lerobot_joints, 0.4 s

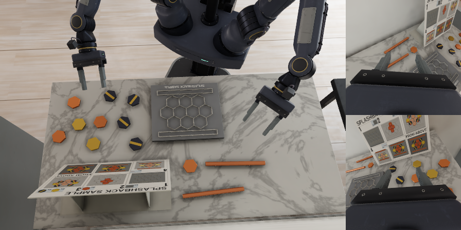R joints 15 19 -2 103 67 31 85, 583 -244 204, 72 47 -50, 42 -88 -23, 67. L joints -47 1 -70 107 38 30 110, 510 339 260, 76 -22 -61, -24 -97 5, 67. Torso joints 537. Base. Camera 897 208 1091, -34 -15 -93, -41 91 1
{"right_j1.pos": 14.6, "right_j2.pos": 18.9, "right_j3.pos": -1.6, "right_j4.pos": 103.4, "right_j5.pos": 67.0, "right_j6.pos": 30.7, "right_j7.pos": 85.0, "right_grip.pos": 61, "left_j1.pos": -47.4, "left_j2.pos": 1.4, "left_j3.pos": -70.2, "left_j4.pos": 107.4, "left_j5.pos": 38.3, "left_j6.pos": 30.1, "left_j7.pos": 109.8, "left_grip.pos": 61, "t1.pos": 536.7, "forward.pos": 0.0, "left.pos": 0.0, "turn_left.pos": 0.0}

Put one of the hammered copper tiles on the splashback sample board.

{"right_j1.pos": 11.4, "right_j2.pos": 30.8, "right_j3.pos": -1.0, "right_j4.pos": 92.9, "right_j5.pos": 74.0, "right_j6.pos": 9.4, "right_j7.pos": 85.5, "right_grip.pos": 61, "left_j1.pos": -43.9, "left_j2.pos": 21.0, "left_j3.pos": -58.7, "left_j4.pos": 108.6, "left_j5.pos": 60.5, "left_j6.pos": 11.2, "left_j7.pos": 109.9, "left_grip.pos": 61, "t1.pos": 537.2, "forward.pos": 0.0, "left.pos": 0.1, "turn_left.pos": 0.0}
